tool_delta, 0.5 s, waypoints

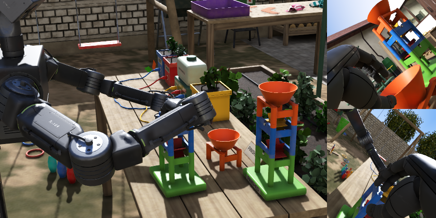R -6 516 1263, -24 86 45, -26 -50 83, 28, tips 13 19 104, 20 60 106, 5 60 105, -9 34 55, -18 33 50. L 126 663 1601, 62 69 -38, -59 73 36, 28, tips 12 -19 104, 20 -60 105, 5 -60 105, -8 -34 56, -18 -33 50. Base. Camera 795, -1 35 94, 100 4 0

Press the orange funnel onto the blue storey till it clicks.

R500500500500500500501t500499500i500500500m500500500r500500499l500500500 L500516551500500500501t501500500i500500500m501500500r500501499l500500500 B500500500
